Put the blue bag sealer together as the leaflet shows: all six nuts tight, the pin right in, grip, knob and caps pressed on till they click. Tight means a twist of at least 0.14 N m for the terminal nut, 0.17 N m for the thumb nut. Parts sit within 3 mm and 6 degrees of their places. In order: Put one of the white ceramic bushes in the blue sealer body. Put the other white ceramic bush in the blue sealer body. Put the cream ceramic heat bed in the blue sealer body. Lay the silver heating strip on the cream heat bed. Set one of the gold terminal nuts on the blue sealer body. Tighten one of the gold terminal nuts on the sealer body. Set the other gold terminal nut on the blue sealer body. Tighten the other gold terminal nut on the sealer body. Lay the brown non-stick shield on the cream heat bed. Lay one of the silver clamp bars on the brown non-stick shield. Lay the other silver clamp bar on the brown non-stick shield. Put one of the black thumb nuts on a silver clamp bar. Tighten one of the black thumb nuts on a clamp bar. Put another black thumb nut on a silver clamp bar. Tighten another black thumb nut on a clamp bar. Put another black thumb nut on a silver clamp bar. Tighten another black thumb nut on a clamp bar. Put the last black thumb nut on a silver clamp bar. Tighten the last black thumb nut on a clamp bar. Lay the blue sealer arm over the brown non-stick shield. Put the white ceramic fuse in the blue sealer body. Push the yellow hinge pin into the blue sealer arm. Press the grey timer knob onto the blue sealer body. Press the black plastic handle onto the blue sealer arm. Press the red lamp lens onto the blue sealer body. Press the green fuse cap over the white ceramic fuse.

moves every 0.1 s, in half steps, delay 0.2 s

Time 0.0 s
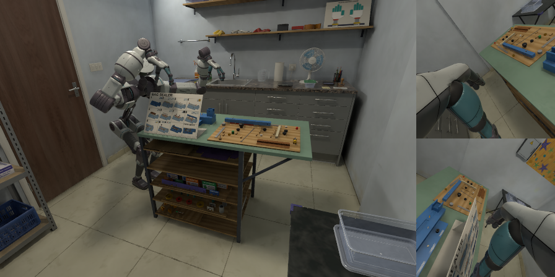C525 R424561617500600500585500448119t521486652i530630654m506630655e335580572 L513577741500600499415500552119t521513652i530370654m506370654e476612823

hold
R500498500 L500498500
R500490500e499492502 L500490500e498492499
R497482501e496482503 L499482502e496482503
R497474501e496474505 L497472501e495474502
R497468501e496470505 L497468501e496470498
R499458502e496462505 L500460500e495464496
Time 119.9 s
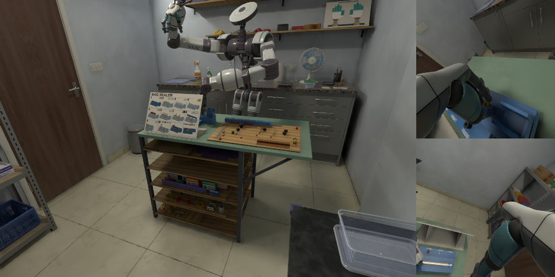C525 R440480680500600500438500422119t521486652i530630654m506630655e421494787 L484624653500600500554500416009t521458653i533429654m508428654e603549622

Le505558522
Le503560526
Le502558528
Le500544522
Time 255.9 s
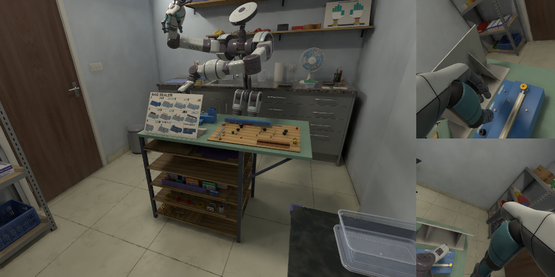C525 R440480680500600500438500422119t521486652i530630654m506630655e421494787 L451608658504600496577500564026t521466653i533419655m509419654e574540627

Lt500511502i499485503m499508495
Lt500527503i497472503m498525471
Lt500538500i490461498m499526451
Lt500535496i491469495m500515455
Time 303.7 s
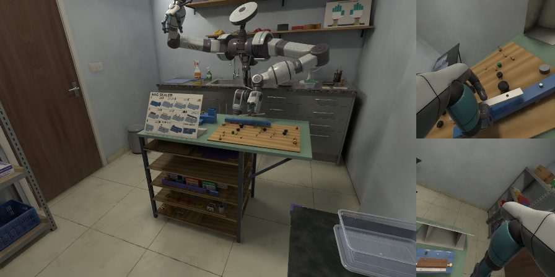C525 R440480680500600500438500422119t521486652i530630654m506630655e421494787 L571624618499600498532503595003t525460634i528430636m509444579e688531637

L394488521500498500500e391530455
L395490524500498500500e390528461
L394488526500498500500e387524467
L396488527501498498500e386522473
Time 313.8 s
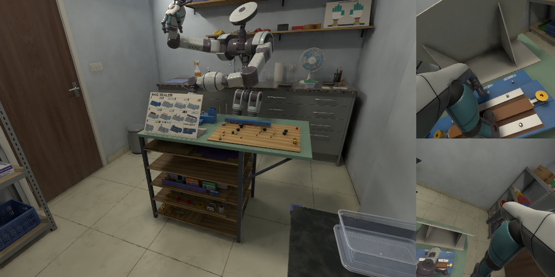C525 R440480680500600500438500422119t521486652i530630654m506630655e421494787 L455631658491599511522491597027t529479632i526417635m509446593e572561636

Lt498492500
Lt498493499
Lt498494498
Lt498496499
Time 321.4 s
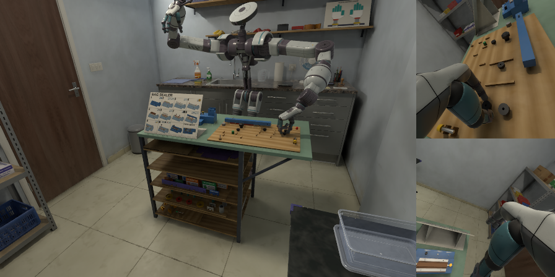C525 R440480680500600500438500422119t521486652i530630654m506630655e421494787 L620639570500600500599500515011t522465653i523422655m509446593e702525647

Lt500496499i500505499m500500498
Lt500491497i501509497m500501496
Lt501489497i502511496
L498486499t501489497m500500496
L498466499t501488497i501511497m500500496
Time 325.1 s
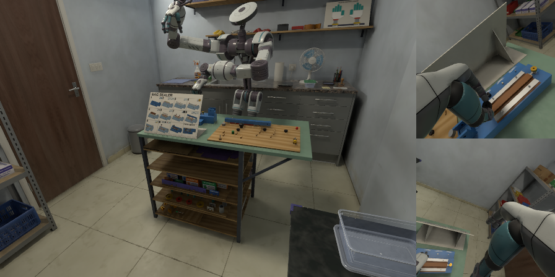C525 R440480680500600500438500422119t521486652i530630654m506630655e421494787 L475609667501600501550499586009t523463653i524424655m509444578e585551626

L502530496
hold
hold
hold
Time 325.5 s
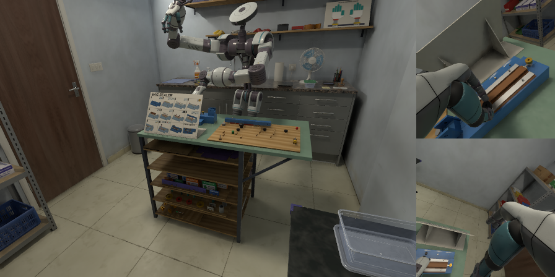C525 R440480680500600500438500422119t521486652i530630654m506630655e421494787 L474621667500600500549499587009t523463653i524424655m509444578e584557629

hold
L500502500
L501504498
L501506498
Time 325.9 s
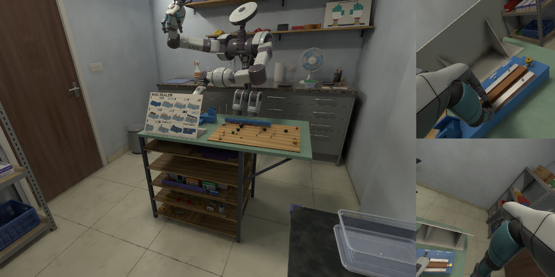C525 R440480680500600500438500422119t521486652i530630654m506630655e421494787 L474621667500600500549500587009t523463653i524424655m509444578e584557629

L500508500
L500508500
L498508499
L498508499
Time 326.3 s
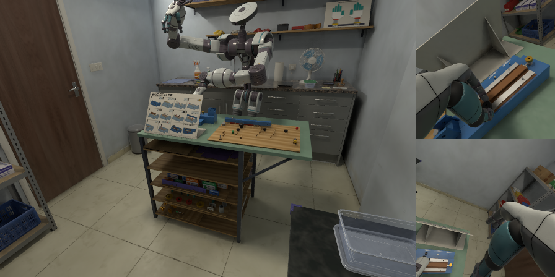C525 R440480680500600500438500422119t521486652i530630654m506630655e421494787 L474623667500600500549500587009t523463653i524424655m509444578e584558629

L500508500
L500506500
hold
L500500500
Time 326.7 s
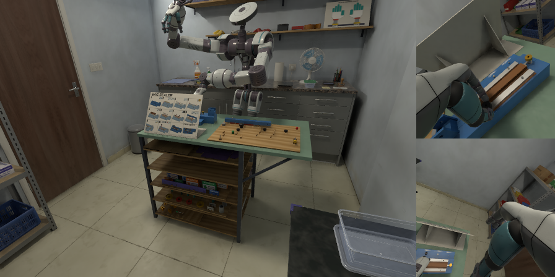C525 R440480680500600500438500422119t521486652i530630654m506630655e421494787 L474624667500600500549500587009t523463653i524424655m509444578e584559629

hold
hold
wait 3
Lt500490497i501510497
Lt500495499i500505499
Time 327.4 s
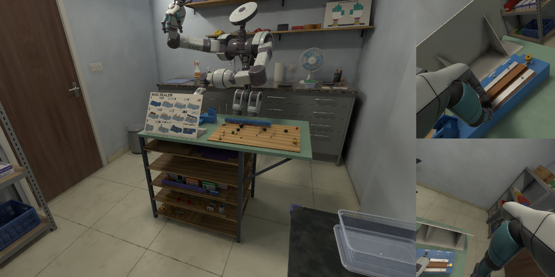C525 R440480680500600500438500422119t521486652i530630654m506630655e421494787 L473624667500600500549500587009t522464653i524423655m509444578e585559629

Lt501500500i501500500
Lt500501500i500499500
hold
Lt500501500i500499500
Lt500502500i500498500
Lt500506500i499493500m500501502
Lt500507500i499490500m500501507
Lt499504500i498490499m500501510
Lt499501500i498493499m500501509
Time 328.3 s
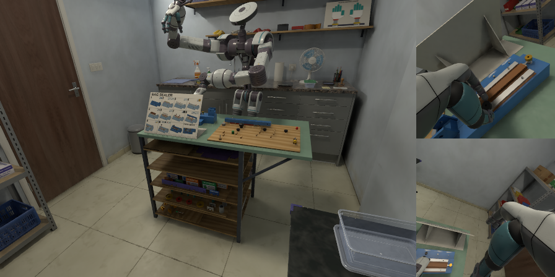C525 R440480680500600500438500422119t521486652i530630654m506630655e421494787 L474624667500600500549500587017t522469653i523418655m509445580e584559629

Li499499500m500500507
Li500502501
L500486500
L500468500i500503500m499499501
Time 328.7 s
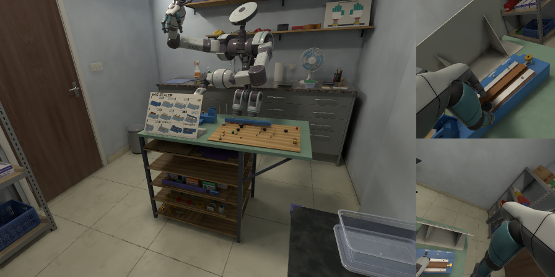C525 R440480680500600500438500422119t521486652i530630654m506630655e421494787 L474624667500600500549500587023t522471653i522410654m509446591e585559630

L500444500
L500430500m500500501e494466490
L500434500e492464489
L500450500e493474492
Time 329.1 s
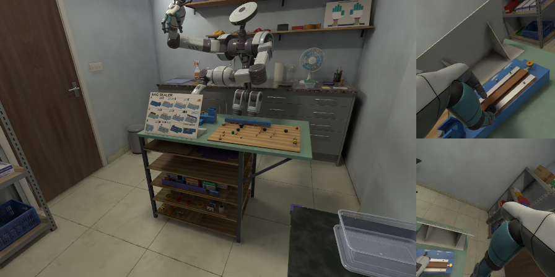C525 R440480680500600500438500422119t521486652i530630654m506630655e421494787 L474616667500600500549500587022t521471653i522413655m508446592e584556629

L500476500e496488498
L498490499
hold
hold
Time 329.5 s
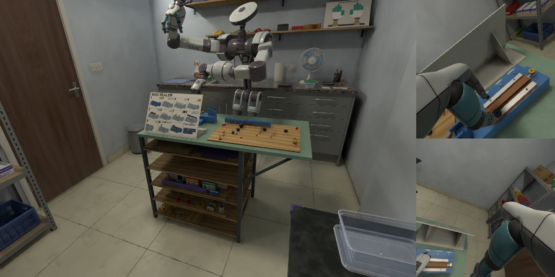C525 R440480680500600500438500422119t521486652i530630654m506630655e421494787 L474607667500600500549500587021t521471653i522413655m509446593e584551627

hold
Lt500502500i500496501m500500502
Lt500512502i502487502m499499517
Lt500526502i505472502m498478545
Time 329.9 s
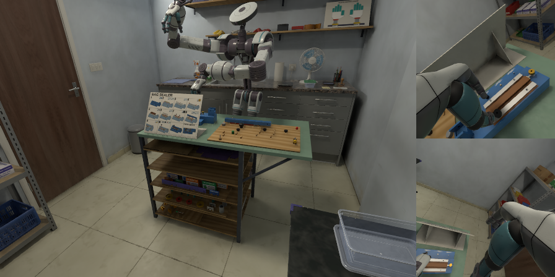C525 R440480680500600500438500422119t521486652i530630654m506630655e421494787 L474607667500600500550500587021t521471653i522413655m509446593e583551627

Lt500531500i509466498m498446555
Lt500529497i508477498m501430539
Lt500518497i506485497m502455515
Lm502475501
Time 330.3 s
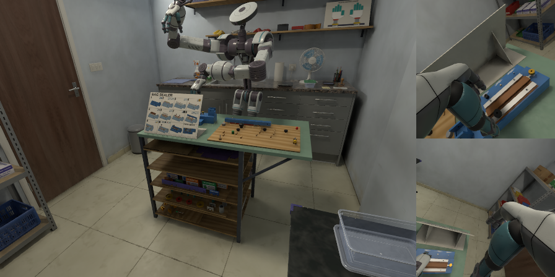C525 R440480680500600500438500422119t521486652i530630654m506630655e421494787 L474607667500600500550500587085t521500655i529380656m507410649e583550627

Lt500503499m501489499
Li501501501m501500500
L500508500t500497501i501504500m500508500
L502520501t500493501i500508500m500512500
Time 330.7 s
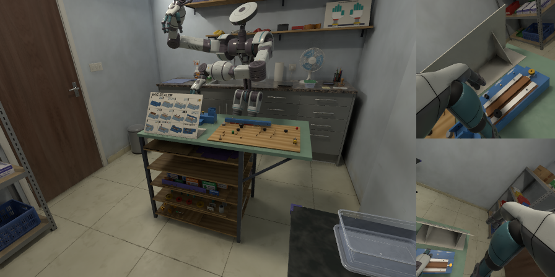C525 R440480680500600500438500422119t521486652i530630654m506630655e421494787 L474607667500600500550500587119t521513652i533372654m509371654e583550627

L503534504500502500500t500490501i500509500m500511500
L503542504500504500500t500490500i500509500m500511500
L501538503500504500500t500490500i500510500m500511500
L501528503t500490500i500510500m500511500e502508501
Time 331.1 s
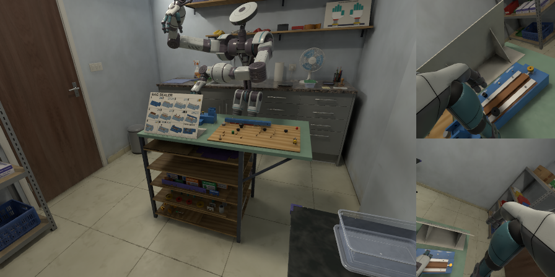C525 R440480680500600500438500422119t521486652i530630654m506630655e421494787 L474612668500600500550500586100t522504653i534382655m509386655e584553628

L501514503499502502500t500489500i500511500m500510500
Lt500489500i500510500m500510500
Lt500489500i500511500m500511500
Lt500489500i500511500m500511500
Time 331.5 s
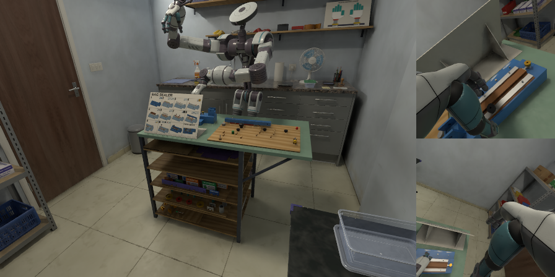C525 R440480680500600500438500422119t521486652i530630654m506630655e421494787 L474617668500600500552500585074t522491653i534395655m509399655e585555628

Lt500490500i500511500m500511500
Lt500490500i500511500m500505500
Lt500490500i500505500m500505500
Lt500490500i500505500
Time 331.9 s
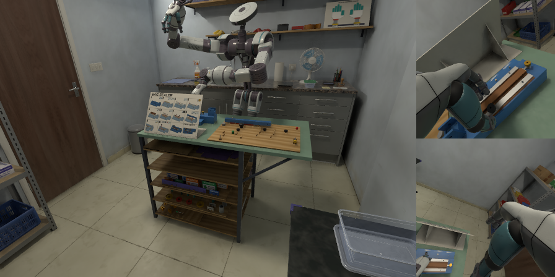C525 R440480680500600500438500422119t521486652i530630654m506630655e421494787 L474617668500600500552500585046t522478653i534409655m509413655e585555628

Lt500499500i500502500
Lt501490498i499508499m500507498
Lt500499500i500502500m500501500
Lt500495499i500502499m500502499
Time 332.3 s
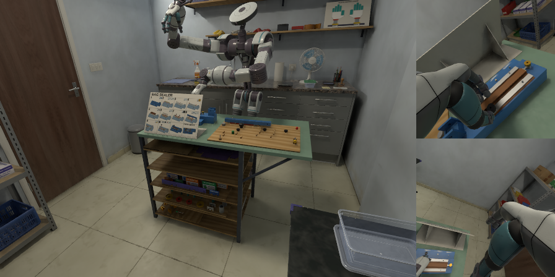C525 R440480680500600500438500422119t521486652i530630654m506630655e421494787 L474617668500600500552500585033t522470653i533415655m509417655e585555628

Lt499502501i501498501m500497501
L500502500t499501500i500500501m500499500
L500510500t499500500i500499500m500500501
L500518500t500495499i500503499m500503499
L500522500t500499500i500501500m500501500
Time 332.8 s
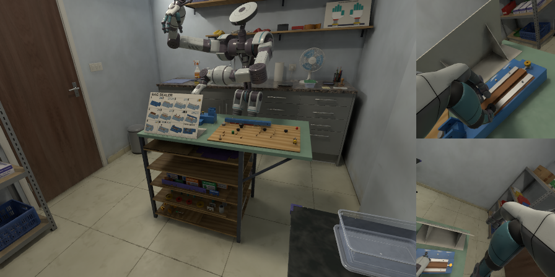C525 R440480680500600500438500422119t521486652i530630654m506630655e421494787 L474617668500600500552500585028t521466653i534417655m509418654e585555628

L500522500m500499500
L500522500
L500518500
L500510500
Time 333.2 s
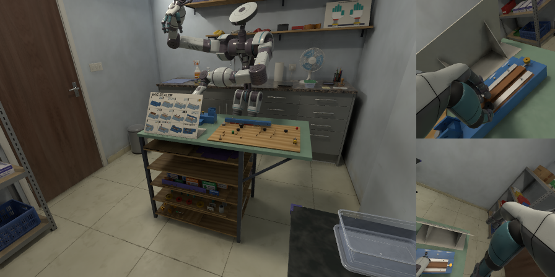C525 R440480680500600500438500422119t521486652i530630654m506630655e421494787 L474621668500600500552500585025t521465653i534419655m509419654e585558629

hold
hold
L501500498500482500500t500500501i500501500m500501500e483504507
R500500500 L501502498500462500500t500498500i500502500
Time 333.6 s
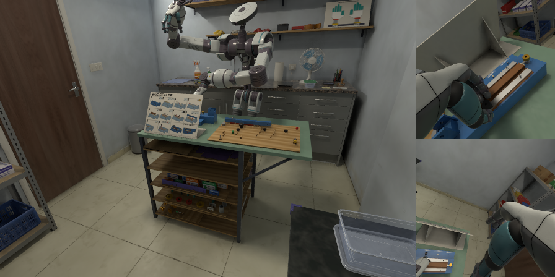C525 R440480680500600500438500422119t521486652i530630654m506630655e421494787 L474624668500600500552500585026t521465653i534419655m509418654e585559629

L497502501500446500500t500499500i500501500
L496502503499442497500e448534537
L496502503499462497500
L499500502498484499500
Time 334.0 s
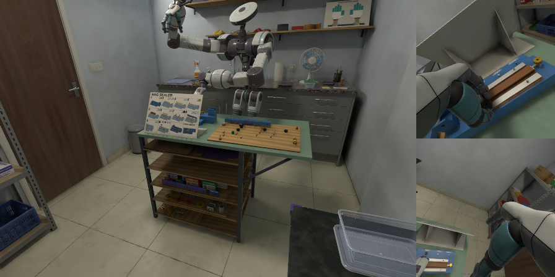C525 R440480680500600500438500422119t521486652i530630654m506630655e421494787 L474624668499600501530500595024t521464653i533420655m509419654e580563633

L502500501498496499500
hold
Lt500499500i500502500m500501500
L498500499t500496500i500506500m500505500
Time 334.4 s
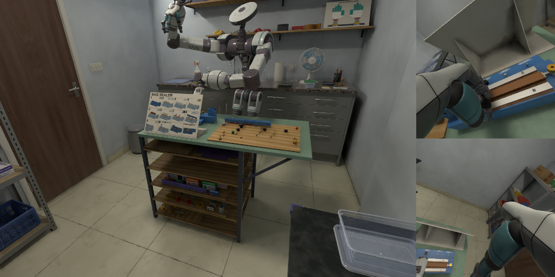C525 R440480680500600500438500422119t521486652i530630654m506630655e421494787 L474624668500600500513500599024t521464653i533420655m509419654e576566636

hold
Lt500496500i500503500m500505500
Lt500499500i500502499m500501500
Lt501495499i499504499m500502499
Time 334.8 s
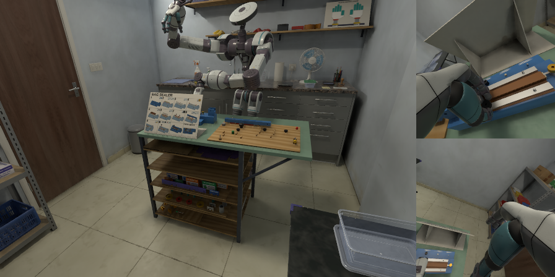C525 R440480680500600500438500422119t521486652i530630654m506630655e421494787 L474624668500600500513500599018t521462653i534424655m509423655e575565636

Lt501489497i499507498m500505498
Lt501486496i499508498m500507497
L502500501500502500500
L502500501500516500500i499509497m499508497
L503500499500534500500
L503500499500556500500e546464465
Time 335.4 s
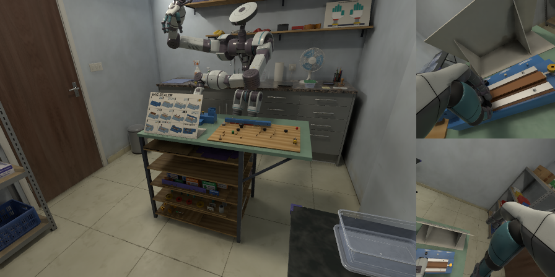C525 R440480680500600500438500422119t521486652i530630654m506630655e421494787 L474624668500600500514500599015t521460653i534425655m509423654e576565636

L504500500502576501500t501487496m500506497
L504498497502594501500e580444450
L502500496502602501500
L503500495502600501500e575440461
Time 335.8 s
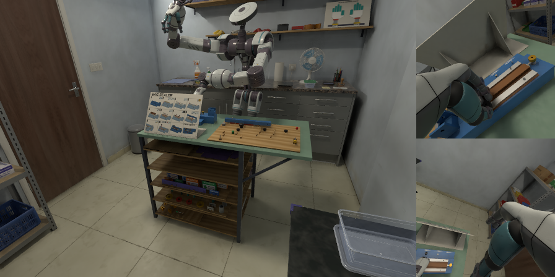C525 R440480680500600500438500422119t521486652i530630654m506630655e421494787 L474624668501600499550500587014t522460653i535426654m508424654e584559630

L503500495504592500500
L501500494504580500500
L501500494504570502500e521444484
L501500494504560502500
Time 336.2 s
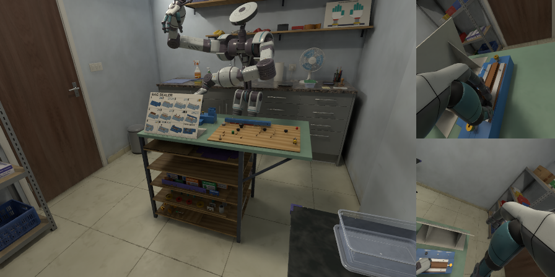C525 R440480680500600500438500422119t521486652i530630654m506630655e421494787 L474624668501600498595499532014t523460653i535426654m509424654e598546622

L501500494504554500500
L500502496503552499500t498487496m500506498
L500502496502550501500
L500502496502548501500e473454500
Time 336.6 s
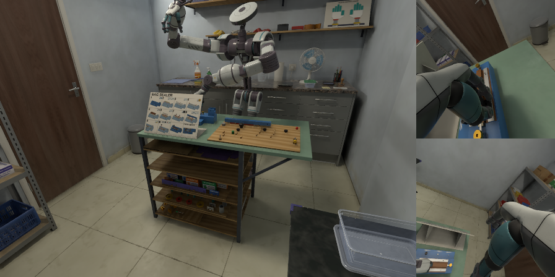C525 R440480680500600500438500422119t521486652i530630654m506630655e421494787 L474624668501600499599499486014t523459653i535426654m509424654e599535619

L499502497501548498500
L499500497501550498500e478500505
L499502497503552499500
L497502496503556499500
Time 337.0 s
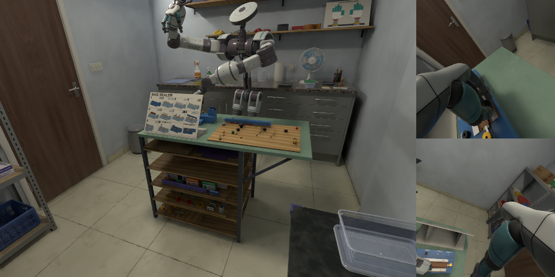C525 R440480680500600500438500422119t521486652i530630654m506630655e421494787 L474624667500600499588499452014t522459653i535426654m509424654e594527619

L497500496501564498500e468546515
L497502496501574498500
L496502498501582498500e433532527
L496502498501592498500
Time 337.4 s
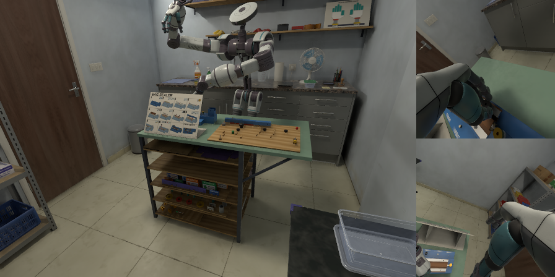C525 R440480680500600500438500422119t521486652i530630654m506630655e421494787 L474624667500600500560500420014t522459653i535426654m509424654e590535621

L496500498499600497500e397508541
L496502498499606497500
L496500500499608497500e389490554
L496500500497610496500
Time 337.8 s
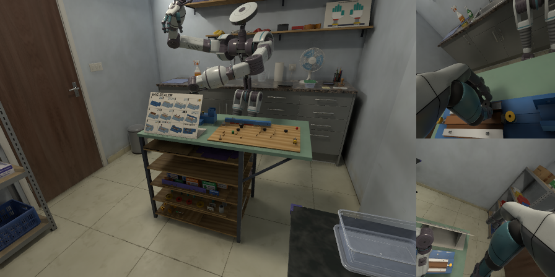C525 R440480680500600500438500422119t521486652i530630654m506630655e421494787 L474624667499600500498500400014t522459653i535426654m509424654e575540627

L496500500497610496500e404476555
L496500503497610496500
L496500503497610496500e433468541
L498500504497604496500
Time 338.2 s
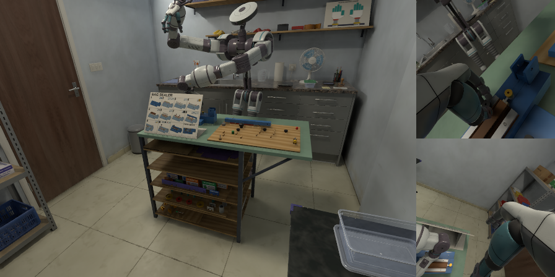C525 R440480680500600500438500422119t521486652i530630654m506630655e421494787 L474624667499600501427500432014t522459653i535426654m509424654e555538638

L499500502496590498500e464466523
L499500502496564498500
L499500502498532499500
hold
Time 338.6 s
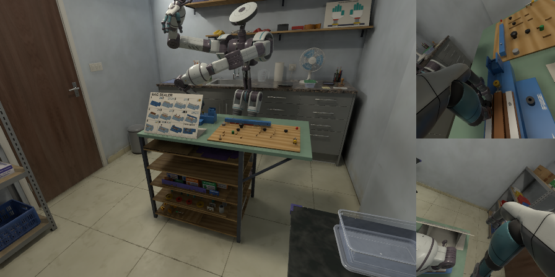C525 R440480680500600500438500422119t521486652i530630654m506630655e421494787 L473624667500600501400500499014t521459653i535426654m509424654e545531644

hold
hold
L500498500498480499500t500494498i499504499m500504498
L500496500498460499500t500501500i500501500m500501500
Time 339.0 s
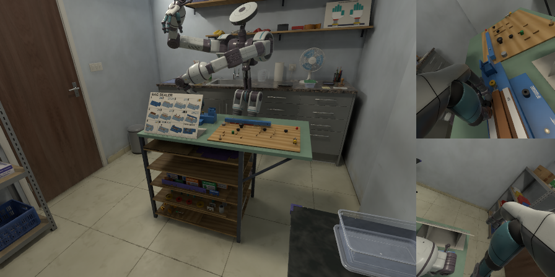C525 R440480680500600500438500422119t521486652i530630654m506630655e421494787 L473624667500600500401500514014t521459653i535426654m509424654e543530645

L500496500500436500500i500499500m500499500e516520490
L500496500500418500500
L501498498500402500500t500501500i499499499m500499499e543526472
L502500496501394503500
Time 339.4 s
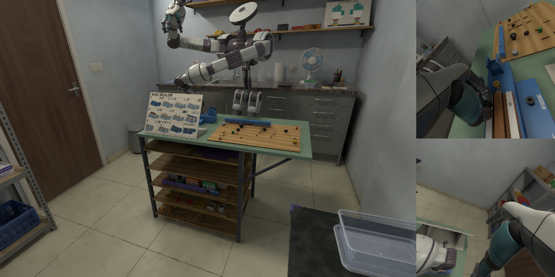C525 R440480680500600500438500422119t521486652i530630654m506630655e421494787 L473624667500600499401500486017t521461653i535425655m509422655e545533644

L502500496501392503500t500503500i500497500m500498500e577522453
L504500497502392501500t500502500m500498500
L502498496501390503500e600512447
L504502500503390504500e610506445
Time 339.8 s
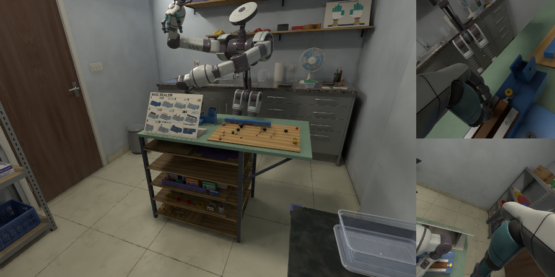C525 R440480680500600500438500422119t521486652i530630654m506630655e421494787 L473623667501600498437499422020t521462653i535423654m509421654e556538637

L503500499502390505500i499498500
L504500500502394505500t500501500e609490455
L504500502502404505500
L504498502502414505500e572464471
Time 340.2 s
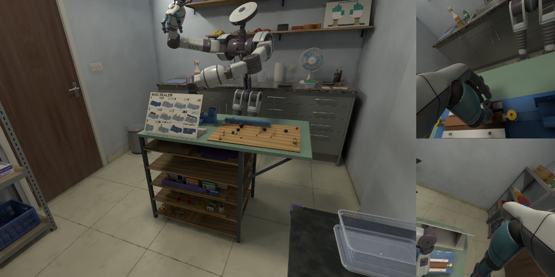C525 R440480680500600500438500422119t521486652i530630654m506630655e421494787 L474623667502600498513498401022t521463653i535421655m509420654e577539626

L504502502502426505500
L502502501500438504500e525438486
L500502500501450503500e504428493
L501500498501472503500
